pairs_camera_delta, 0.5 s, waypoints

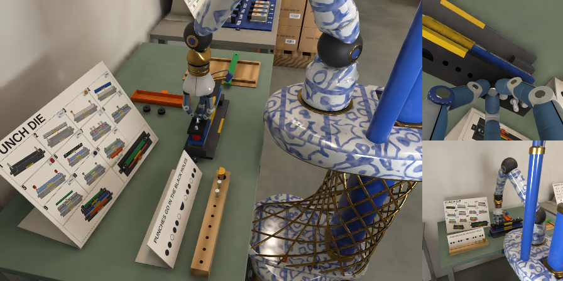R -34 -80 986, -1 74 67, -20 65 -73, 8, tips 0 -12 146, 11 6 146, -10 5 146. Base. Camera 1530, 0 -75 -66

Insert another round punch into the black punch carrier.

position x=+0 y=-1 z=-1 grip=+23 thumb thumb_x=+0 thumb_y=-13 thumb_z=+0 index index_x=+12 index_y=+7 index_z=+0 middle middle_x=-12 middle_y=+8 middle_z=+0 | base forward=+0 left=+0 turn_left=+0.0
